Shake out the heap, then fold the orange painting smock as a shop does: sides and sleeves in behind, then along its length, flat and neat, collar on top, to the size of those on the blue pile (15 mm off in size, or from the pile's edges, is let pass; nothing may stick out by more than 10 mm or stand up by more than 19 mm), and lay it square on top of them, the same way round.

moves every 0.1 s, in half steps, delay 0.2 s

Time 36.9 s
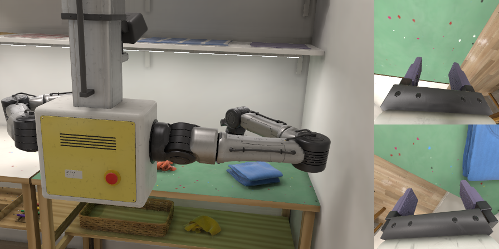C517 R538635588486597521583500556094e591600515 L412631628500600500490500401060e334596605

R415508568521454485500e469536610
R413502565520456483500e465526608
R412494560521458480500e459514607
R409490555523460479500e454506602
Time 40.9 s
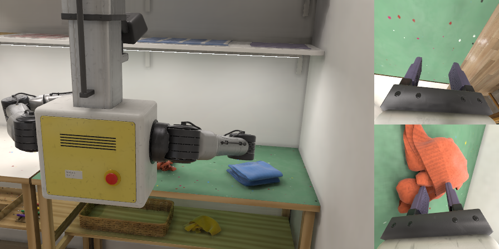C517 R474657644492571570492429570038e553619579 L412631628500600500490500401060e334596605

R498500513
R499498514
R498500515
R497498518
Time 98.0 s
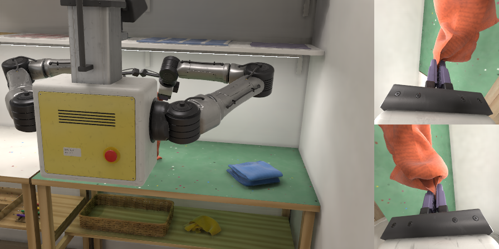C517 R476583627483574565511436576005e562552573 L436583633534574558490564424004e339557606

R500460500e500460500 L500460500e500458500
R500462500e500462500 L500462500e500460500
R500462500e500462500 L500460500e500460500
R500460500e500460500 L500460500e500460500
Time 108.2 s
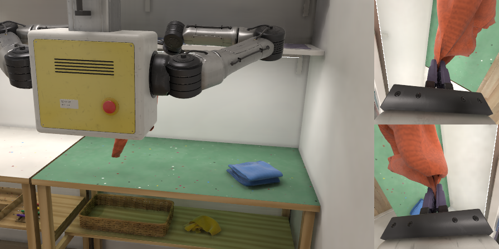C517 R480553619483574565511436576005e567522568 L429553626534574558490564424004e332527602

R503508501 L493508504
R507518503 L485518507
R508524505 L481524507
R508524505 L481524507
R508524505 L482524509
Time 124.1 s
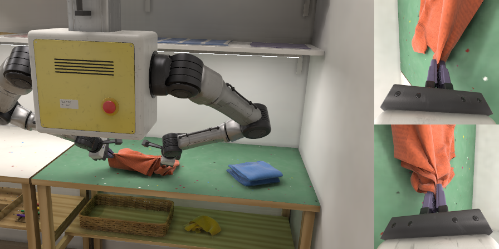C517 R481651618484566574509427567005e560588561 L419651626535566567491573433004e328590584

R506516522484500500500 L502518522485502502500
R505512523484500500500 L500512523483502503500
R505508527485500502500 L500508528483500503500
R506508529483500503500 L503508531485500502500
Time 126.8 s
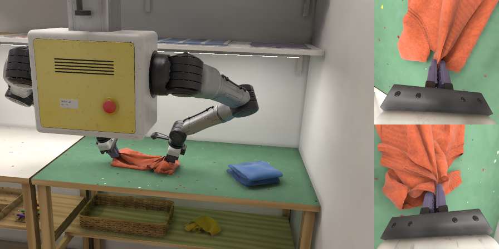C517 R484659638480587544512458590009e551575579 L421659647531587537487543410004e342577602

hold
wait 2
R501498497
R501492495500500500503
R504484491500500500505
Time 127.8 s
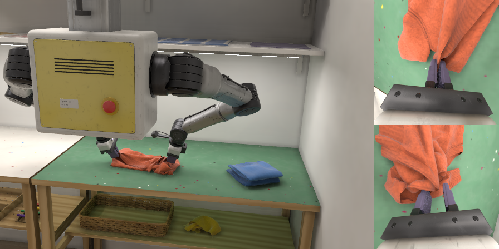C517 R485656636480588544512458590032e553573578 L421659647531587537487543410004e342577602

R494476466495512491500
R483490461492516486503
R480494459491518485500
R482494459489520486500
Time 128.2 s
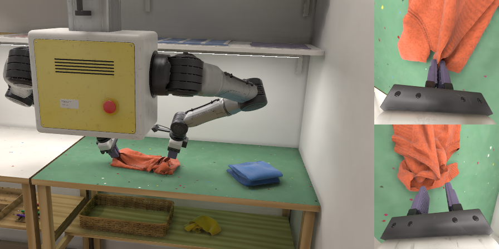C517 R486648631484589543515459590038e557569576 L421659647531587537487543410004e342577602

R485496460489520486500
R482494459491518485506e471498522
R482494459491518485500
R486494469493514488500
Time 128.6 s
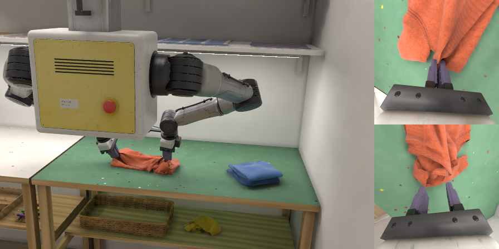C517 R482647622500593538523463590041e553570579 L421659647531587537487543410004e342577602

R492498484
R500500496499502498500
hold
hold
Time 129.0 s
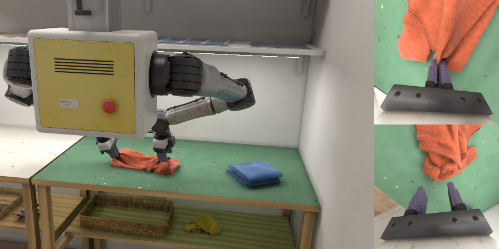C517 R480646616510594533529465589047e548570582 L421659647531587537487543410004e342577602

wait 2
R498500501
hold
R498500501
hold
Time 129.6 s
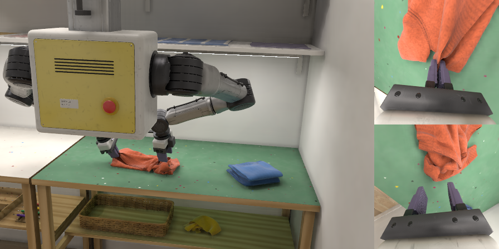C517 R480646616511594533529465589047e548570583 L421659647531587537487543410004e342577602

hold
R468510505505506497497
R437522508512512493496
R424528509516516492500
R434526507516516492500
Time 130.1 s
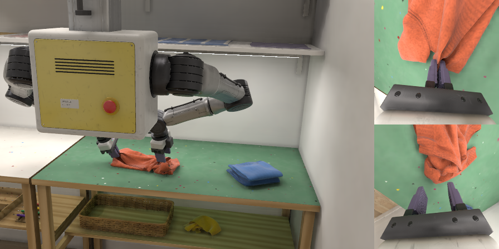C517 R476647617513593535531463588047e545571584 L422659647531587537487543410004e342577602

R450526507516516492500
R460526508516514492496
R471526506516514492500
R481526504516516492500e453522503
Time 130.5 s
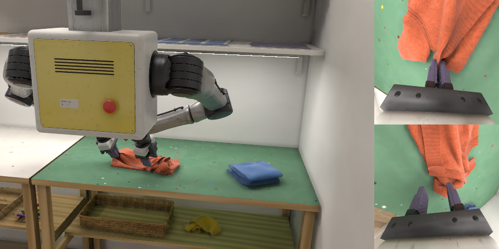C517 R463653618523587543538451578039e529581588 L421659647531587537487543410004e342577602

R495526503515516491500e462520499
R502524508515516491496
R508526509515516493500
R510526508515514493500
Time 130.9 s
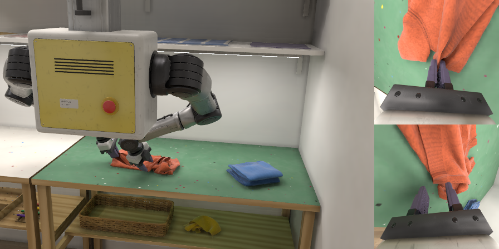C517 R460659620535579550544439566035e517587588 L421659647531587537487543410004e342577602

R511518510509508495500
R511512510
R514506515 L500500500
R514502515
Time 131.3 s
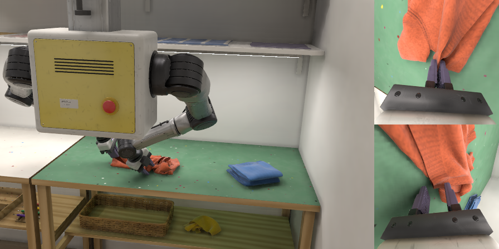C517 R462663621541574553546433559035e514590587 L421659647531587537487543410004e342577602

R515500521
R515500521
hold
hold
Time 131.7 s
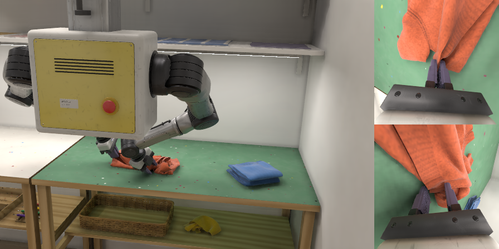C517 R464663625541575553546433559035e516590587 L421659647531587537487543410004e342577602

R499500498
hold
R500500500500500500490
R501498502
R501494502500500500490
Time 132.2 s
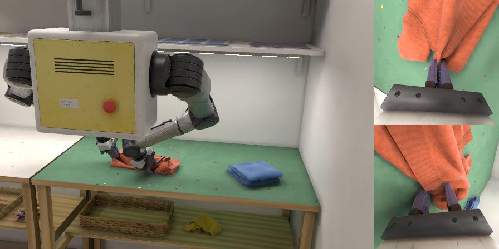C517 R465663626541574553546433559035e516590587 L421659647531587537487543410004e342577602

R502494503500500500490
R502496503500500500490
R501498502500500500490
R500498500500500500490
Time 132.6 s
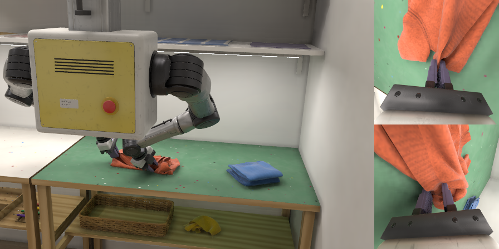C517 R465662626541574553546433559025e517589587 L421659647531587537487543410004e342577602

R500498500500500500492
hold
hold
hold
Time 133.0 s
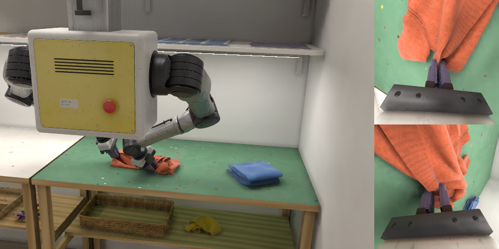C517 R465662626541574553546433559012e517589587 L421659647531587537487543410004e342577602

hold
hold
R500500500500500500495
hold
hold
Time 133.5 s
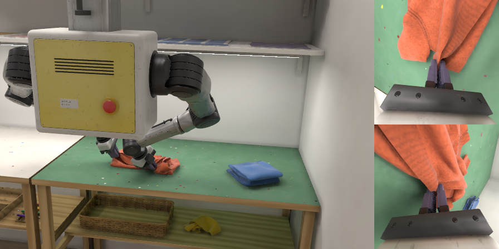C517 R465662626541574553546433559005e517589587 L421659647531587537487543410004e342577602

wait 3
R503486501499492503500 L501490495502500499500
R505474501500482507500 L503478489504500500500
R509466504500476507500e543462509 L505470485504500500500
R508468505500476507500 L506470487504500500500
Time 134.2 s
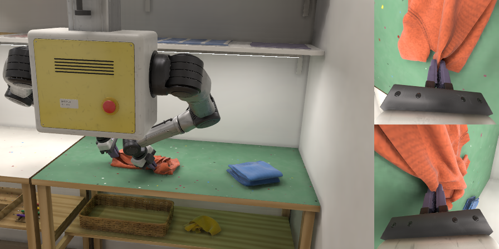C517 R466660626538575554544434561004e521586588 L421658646531587538488544411004e341576601

R506466506498476508500 L506468487506500499500
R508464502498478508500 L506468487506500499500
R510462501498478508500 L508466486504500500500
R509462504498476508500 L511464487504500500500
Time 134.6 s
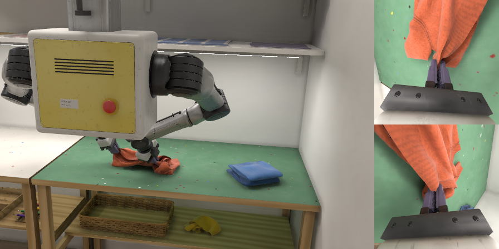C517 R467654627525577559538436567004e527581588 L422652644532585541488547413004e339575600

R510460505498476508500 L511464487506500499500
R512458504499476510500 L512464486506500499500
R513458502499476510500e544456492 L511462484504500500500e496484505
R513458502500476507500 L514460485504500500500
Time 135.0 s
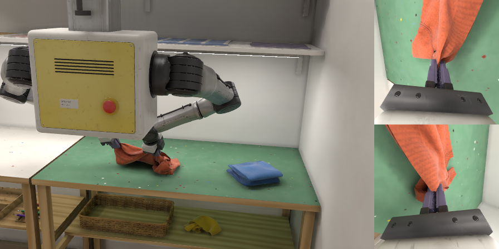C517 R469646628510579561529439574004e537573588 L424644641532583545488551415004e337574600

R514454503500476507500 L515458486506500499500
R515454502498478508500 L516458483506500499500
R515452502498478508500 L517456482506500499500
R514456503500478507500 L517458485504502500500
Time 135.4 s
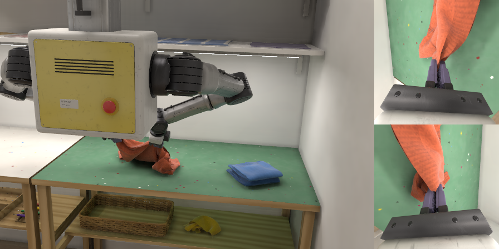C517 R472636628495579561520441578004e546564585 L427636638533581548489554417004e336571600

R510472501500484504500 L511474491
R504490500
L500500500
hold
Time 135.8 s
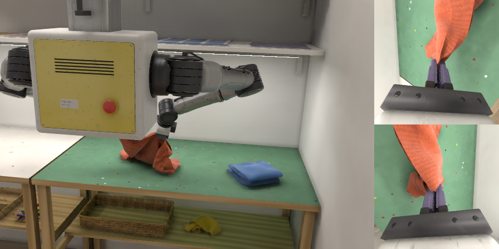C517 R475628629482579559511442581004e554557582 L430628635534579551488557419004e336569601

hold
R500500500
L503500501
hold
hold
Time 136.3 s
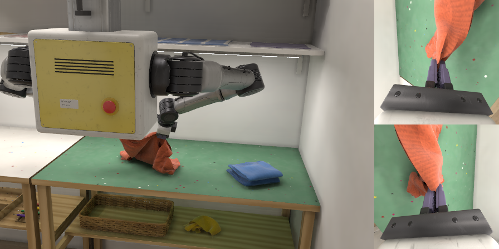C517 R475628628482579559511442581004e554557582 L430628635534579551488557419004e336569601

hold
hold
R502470499e507472500 L500468500503500501500
R503440498e509456499 L499438498504500500500
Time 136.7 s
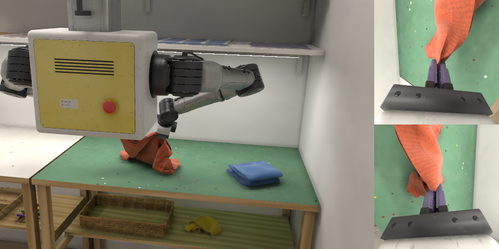C517 R475628628482579559511442581004e554557582 L430628635534579551488557419004e337569602

R504424500502500499500e514448496 L498424501
R504428500e515454493 L497428499
R505426497503500501500e512450493 L496428498503500501500
R503426498504500500500 L497428499
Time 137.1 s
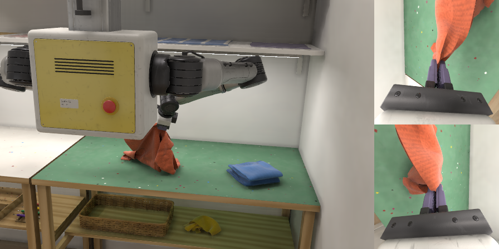C517 R475616628482578559511442580004e556549581 L430616635534578552489558420004e335564602

R504426500 L500428500503500501500
R504428500502500499500 L500428500502500499500e493454504
R504428500503500501500 L497426499503500498500
R503428498 L497426499
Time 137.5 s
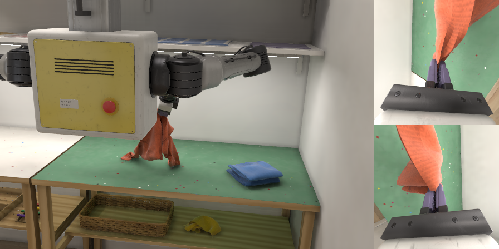C517 R476598628483577561511440579004e559537579 L429598634534577554489560421004e333553603

R503428498502500499500e508448486 L497428499503500501500
R504426500503500498500e503446486 L499426498503500501500
R504426500 L499426498503500501500
R505428497503498501500 L498428501503500501500
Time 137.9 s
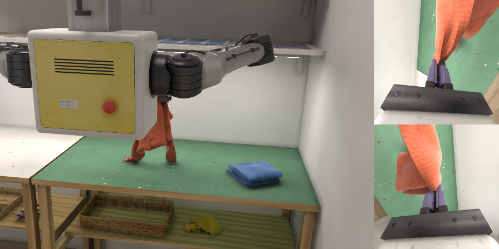C517 R477585627483576563511438578004e561529577 L429585634534576555489562422004e332547603

R505426497 L498428501
R504426500502500499500 L499428498503500498500
R503426501503500498500 L499426498
R503432498e502458480 L497432499503500501500e500458496
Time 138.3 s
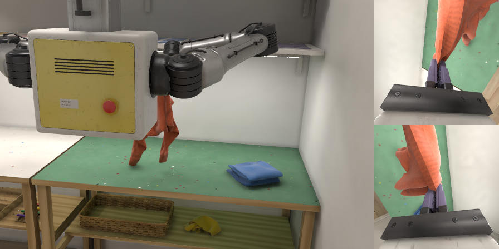C517 R478569627482575564511437577004e563520573 L428569634534575556489563423004e331538603

R503458498503500501500 L498456501e501472497
R503484501 Le499488498
R500500500
L500500500
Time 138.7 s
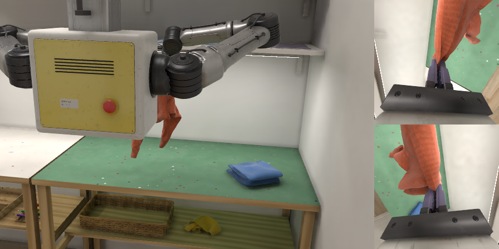C517 R479558627483574565511436576004e563512569 L428558634534574558489564424004e331531602

hold
hold
hold
hold
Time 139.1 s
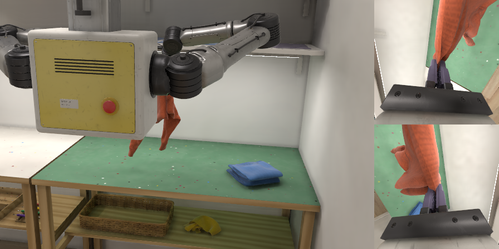C517 R479558627483574565511436576004e563512569 L428558634534574558489564424004e331530602

hold
hold
hold
hold
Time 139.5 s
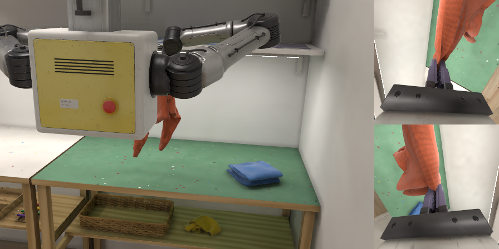C517 R479558627483574565511436576004e563512569 L428558634534574558489564424004e331530602

L500500500502500499500
hold
hold
hold
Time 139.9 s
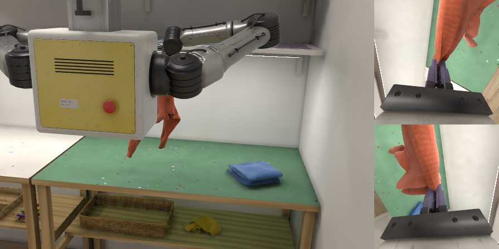C517 R479558627483574565511436576004e563512569 L428558634534574558490564424004e331530602

hold
hold
hold
R504460491 L495460491
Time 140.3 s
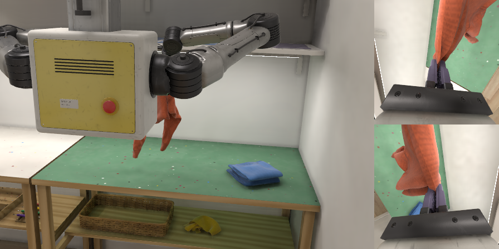C517 R479558627483574565511436576004e563512569 L428558634534574558490564424004e331531602

R505424481 L490424483
R505414481 L490414483
R503450493 L496450493
R506582534e497538525 L505582535e501544509
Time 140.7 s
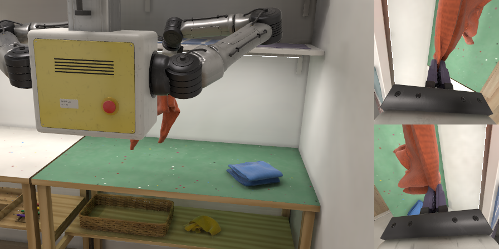C517 R479548624483574565511436576004e564508566 L427548631534574558490565424004e330526601

R510704566e492606561 L510704566e505610516
R507678550 L507678550
R501552509 L499552510
R496382467 L494382466
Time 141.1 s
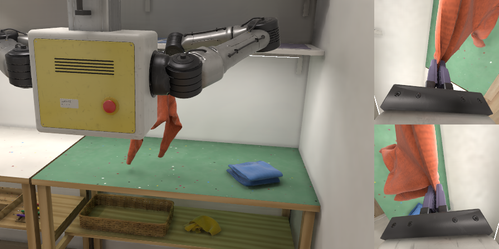C517 R481570632483574565511436576004e563516570 L428569639534574558489564424004e331534602

R492282437e505376434 L489282436e496378479
R492326444 L492326444e500400481
R496452481 L499454482e501472495
R504618537 L507620538e502568515
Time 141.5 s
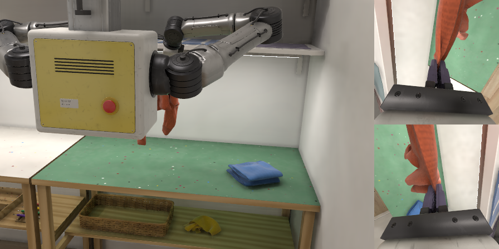C517 R480543624483573566511435575004e564508566 L426543631535573559490565425004e330526601

R509720569 L510720571e505624523
R508678549 L507678550e504600514
R502558511 L500558512e501528502
R499408475 L496408474e493450492
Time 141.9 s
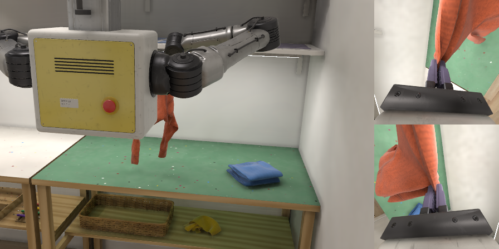C517 R481569632483574565511436576004e563515570 L428569639534574558489564424004e331534602

R495320454 L493322453e495400484
R495360461 L494360459
R497452483 L497452483
R499520503 L501520502
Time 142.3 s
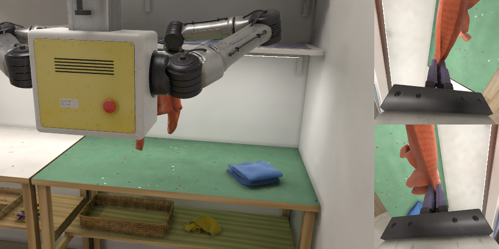C517 R480549626483573566511435575004e564510567 L427549634535573559490565425004e330528601

R501542509 L502544511
R501534506 L502534508
R501514502
hold
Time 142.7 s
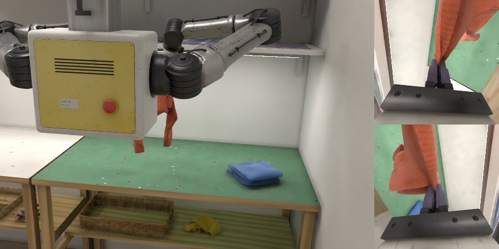C517 R480552626483574565511436576004e564509566 L427552634534574558490564424004e330527601

R500500500
hold
hold
L498500501
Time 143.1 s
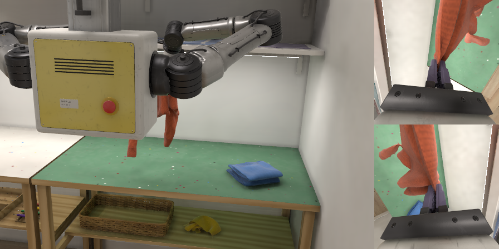C517 R480553626483574565511436576004e564510567 L427553634534574558490565424004e330528601

R500498500
hold
hold
hold
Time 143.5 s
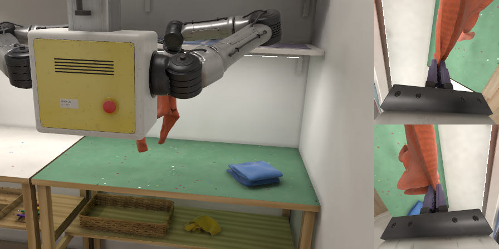C517 R480553626483574565511436576004e564510567 L427553634534574558490565424004e330528601

hold
hold
hold
hold
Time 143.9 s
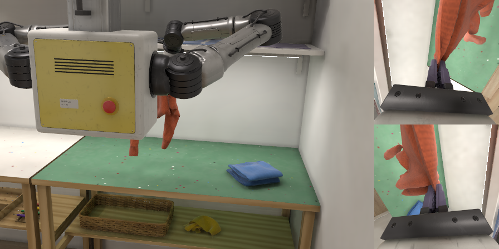C517 R480553626483574565511436576004e564510567 L427553634534574558490565424004e330528601

hold
hold
hold
hold
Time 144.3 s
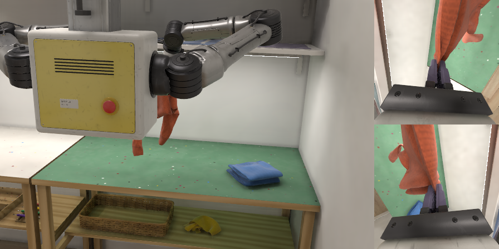C517 R480553626483574565511436576004e564510567 L427553634534574558490565424004e330528601

hold
hold
hold
hold
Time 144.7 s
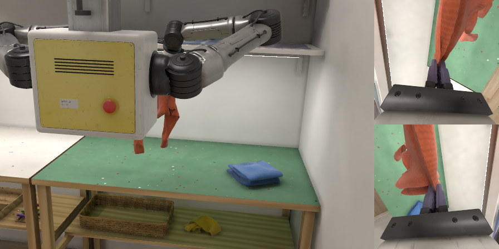C517 R480553626483574565511436576004e564510567 L427553634534574558490565424004e330528601

hold
hold
hold
hold
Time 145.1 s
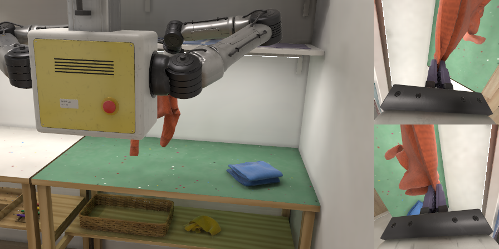C517 R480553626483574565511436576004e564510567 L427553634534574558490565424004e330528601

hold
hold
hold
hold
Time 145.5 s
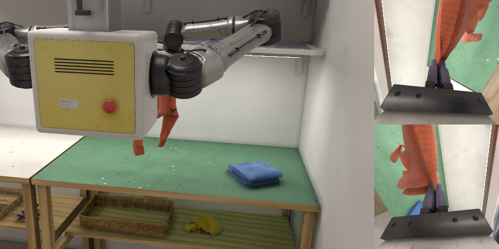C517 R480553626483574565511436576004e564510567 L427553634534574558490565424004e330528601

hold
hold
hold
hold
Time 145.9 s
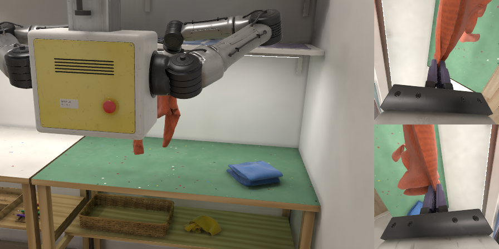C517 R480553626483574565511436576004e564510567 L427553634534574558490565424004e330528601

hold
hold
hold
hold
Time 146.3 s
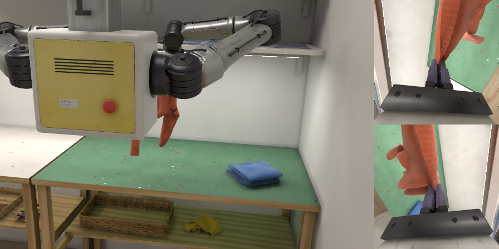C517 R480553626483574565511436576004e564510567 L427553634534574558490565424004e330528601

hold
hold
hold
hold
